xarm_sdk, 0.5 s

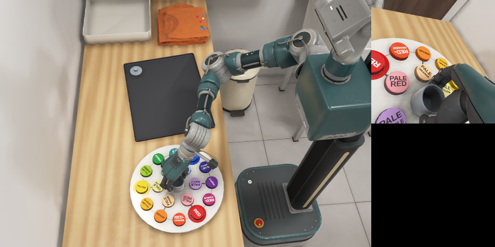R 518 89 47, 0 0 -100, 84 55 0, 50, tips 15 14 124, 24 79 125, 7 78 125, -10 43 56, -22 41 51. Base. Camera 532 599 1232, -5 -54 -84, -99 11 -1
arm.set_servo_cartesian([518.4, 88.8, 47.0, 179.9, 0.2, 123.0])
arm.set_gripper_position(439)
arm.move_thumb(14.9, 13.8, 124.4)
arm.move_index(23.9, 79.0, 125.4)
arm.move_middle(6.7, 77.7, 125.2)
arm.move_ring(-9.9, 43.0, 56.0)
arm.move_little(-21.7, 41.5, 51.2)
base.move(0.0, 0.0, 0.0)

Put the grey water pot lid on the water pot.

arm.set_servo_cartesian([526.2, 58.7, 93.1, 179.8, 0.2, 121.0])
arm.set_gripper_position(494)
arm.move_thumb(14.9, 11.1, 124.4)
arm.move_index(23.9, 81.3, 125.4)
arm.move_middle(6.7, 81.4, 125.2)
arm.move_ring(-9.9, 41.7, 59.5)
arm.move_little(-21.7, 40.4, 55.2)
